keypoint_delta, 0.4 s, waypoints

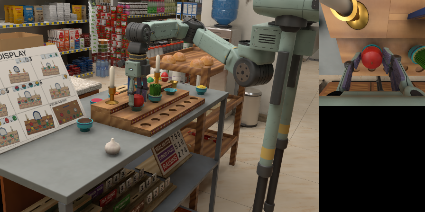R -65 388 1247, 1 100 0, 50 0 87, 57. Base. Camera 475, 2 31 95, 100 -5 0

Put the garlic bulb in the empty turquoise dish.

R500496500497500495503500505 B500500500
